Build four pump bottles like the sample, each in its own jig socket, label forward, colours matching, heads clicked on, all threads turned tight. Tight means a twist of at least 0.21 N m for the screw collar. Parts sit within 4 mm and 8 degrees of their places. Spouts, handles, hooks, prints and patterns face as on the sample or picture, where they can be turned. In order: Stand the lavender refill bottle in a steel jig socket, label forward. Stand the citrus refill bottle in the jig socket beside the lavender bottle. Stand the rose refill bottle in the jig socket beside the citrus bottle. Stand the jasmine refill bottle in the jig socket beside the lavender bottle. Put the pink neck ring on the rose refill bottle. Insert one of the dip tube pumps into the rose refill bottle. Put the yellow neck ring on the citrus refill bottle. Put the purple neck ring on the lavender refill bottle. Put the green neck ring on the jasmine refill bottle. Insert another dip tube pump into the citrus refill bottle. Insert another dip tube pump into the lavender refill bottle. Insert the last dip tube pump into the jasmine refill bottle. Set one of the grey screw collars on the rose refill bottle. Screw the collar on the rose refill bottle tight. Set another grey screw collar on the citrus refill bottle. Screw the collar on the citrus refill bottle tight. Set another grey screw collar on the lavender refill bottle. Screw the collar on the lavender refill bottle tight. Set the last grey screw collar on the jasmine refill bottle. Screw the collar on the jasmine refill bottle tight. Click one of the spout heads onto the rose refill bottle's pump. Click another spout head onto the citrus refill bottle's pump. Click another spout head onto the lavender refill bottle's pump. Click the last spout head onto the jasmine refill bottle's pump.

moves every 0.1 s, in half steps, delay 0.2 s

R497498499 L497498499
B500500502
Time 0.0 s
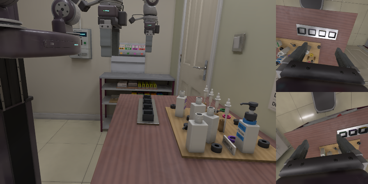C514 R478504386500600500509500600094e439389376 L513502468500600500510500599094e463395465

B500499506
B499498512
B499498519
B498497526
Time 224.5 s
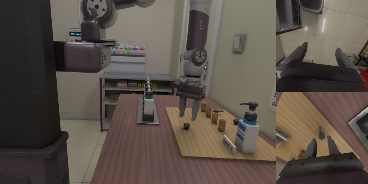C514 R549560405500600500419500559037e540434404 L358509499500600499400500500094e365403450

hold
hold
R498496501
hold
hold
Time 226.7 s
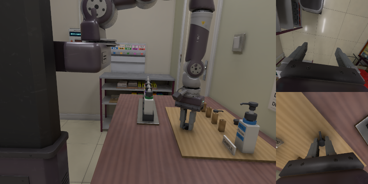C514 R549571404500600500420500559022e543443403 L358509499500600499400500500094e365403450

Re473504502
Re473504502
Re473504502
Re473504502
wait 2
R498486501
R498476501
R497482499
hold
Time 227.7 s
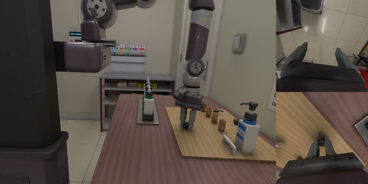C514 R549568404500600500420500559022e542441404 L358509499500600499400500500094e365403450

hold
hold
R498498501
R502494510500504500500
R507486527500508500500
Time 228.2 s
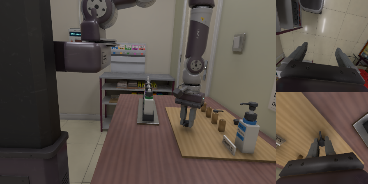C514 R549568404499600500420500560022e542440404 L358509499500600499400500500094e365403450

R509480548502514499500
R511472569502520499500
R512464588503524501500
R508456607503528501500
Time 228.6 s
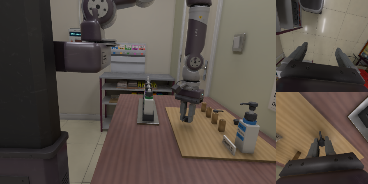C514 R550563416500600500428500569022e541437412 L358509499500600500400500500094e365403450

R498450619503532501500
R486442631503536501500
R471440637503538503500
R456438636501540504500
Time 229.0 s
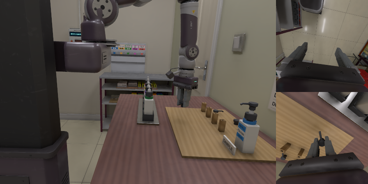C514 R549553442500600501447499585022e532429430 L358509499500600499400500500094e365403450

R442436633501540504500
R431436623501538502500
R422438611501538502500
R418442596501536502500
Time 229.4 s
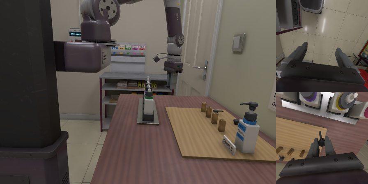C514 R538541467499600501470499596022e516420447 L358509499500600499400500500094e365403450

R420446580501532502500
R428454563498526501500
R440462548498522501500
R453472534500516500500
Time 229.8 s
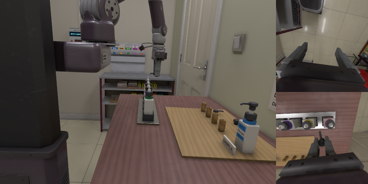C514 R520530486500600499496501600022e501414453 L358509499500600499400500500094e365403450

R470480521502510499500
R486490508
R496496500501502502500
hold
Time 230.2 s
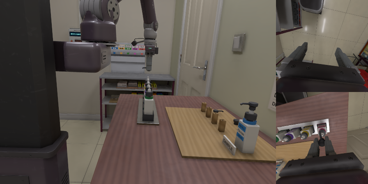C514 R514526490500600500502500600022e495412455 L358509499500600499400500500094e365403450

hold
hold
R499502498
R499518498
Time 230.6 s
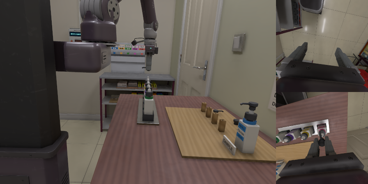C514 R514526490499600500503500600022e496412455 L358509499500600499400500500094e365403450

R499536498
R499536498
R499524498
R499516498
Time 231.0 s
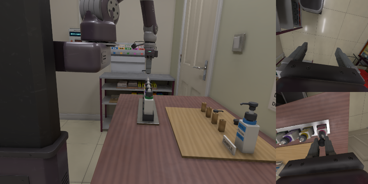C514 R514532490499600500503500600022e497416458 L358509499500600499400500500094e365403450

R499510498
hold
hold
R499502498
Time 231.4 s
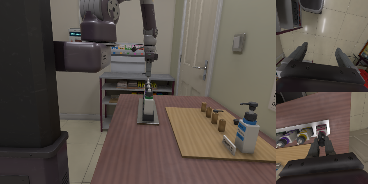C514 R514535490500600500503500600022e498417459 L358509499500600499400500500094e365403450

hold
R499504496
R499512496
R500522496
R501526497
R499528498
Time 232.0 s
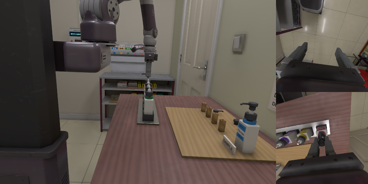C514 R514536490500600500503500600022e498418459 L358509499500600500400500500094e365403450

R499524498
R501524497498500501500
hold
hold
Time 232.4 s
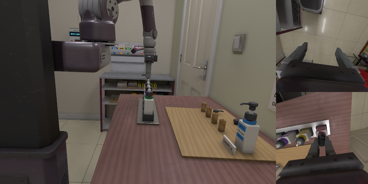C514 R514537490500600501503499600022e499419460 L357509499500600500400500500094e365403450

R500512496
R500502496498500501515
R499500498
R499498498
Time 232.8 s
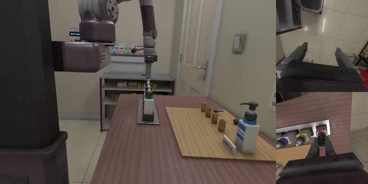C514 R514537490500600500502500600033e498419460 L358509499500600499400500500094e365403450

hold
R498492494
R502476495
R512458493
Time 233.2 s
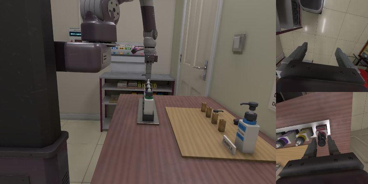C514 R514537490500600499502501600037e498418460 L358509499500600499400500500094e365403450

R540454477501500497500
R570464461501498497500
R595484447499498498500
R611504438499498496500
